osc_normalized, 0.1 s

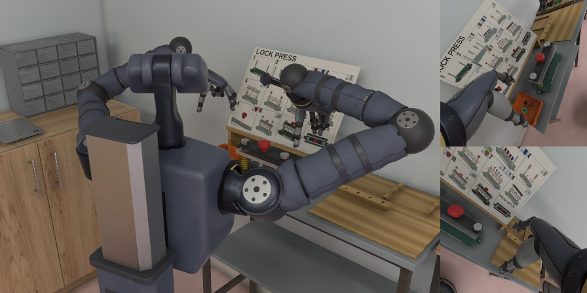R 421 -212 1025, 1 1 -100, 97 -26 0, 94, tips 15 -8 124, 24 101 126, 6 101 125, -10 41 66, -22 39 59. L 526 130 1025, 0 0 -100, -58 81 0, 93, tips 15 7 125, 24 -101 125, 6 -101 125, -10 -40 66, -22 -39 59. Base. Camera -777 -562 1561, 81 42 -42, 46 -89 -1

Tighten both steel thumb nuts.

[-0.048, -0.063, 0.026, 0.000, 0.000, 0.000, -0.94, 0.000, 0.000, 0.000, 0.000, 0.000, 0.000, 0.000, 0.000, 0.000, 0.000, 0.000, 0.000, 0.000, 0.000, 0.000, 0.001, 0.072, 0.024, -0.001, -0.001, 0.051, -0.93, 0.000, 0.000, 0.000, 0.000, 0.000, 0.000, 0.000, 0.000, 0.000, 0.000, 0.000, 0.000, 0.000, 0.000, 0.000, 0.000, 0.000, 0.000]
